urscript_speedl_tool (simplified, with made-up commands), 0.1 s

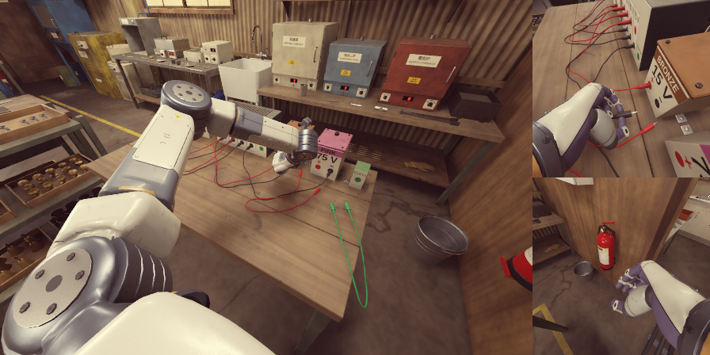R 522 242 107, 4 86 50, 100 0 -9, 22, tips 15 29 124, 21 65 126, 4 65 125, -12 66 122, -28 68 109. L 91 481 607, 36 85 38, 90 -22 -37, 1, tips 17 -34 106, 20 -56 108, 7 -45 63, -10 -43 55, -22 -42 51. Base. Head 39 41. Camera 545, 0 66 75, 100 0 0

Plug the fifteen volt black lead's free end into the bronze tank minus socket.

right: speedl(in_tool([0.000, 0.000, 0.000, 0.00, 0.00, 0.00]), a=5)
right: rq_move(198)
right: set_thumb([0.000, 0.000, 0.000])
right: set_index([0.000, 0.000, 0.000])
right: set_middle([0.000, 0.000, 0.000])
right: set_ring([0.000, 0.000, 0.000])
right: set_little([0.000, 0.000, 0.000])
left: speedl(in_tool([0.025, -0.050, 0.080, -0.21, -0.04, 0.07]), a=5)
left: rq_move(255)
left: set_thumb([0.001, -0.015, -0.014])
left: set_index([0.002, 0.016, -0.010])
left: set_middle([0.000, 0.000, 0.000])
left: set_ring([0.000, 0.000, 0.000])
left: set_little([0.000, 0.000, 0.000])
set_base([0.000, 0.000, 0.00])
set_head([0.00, 0.00])
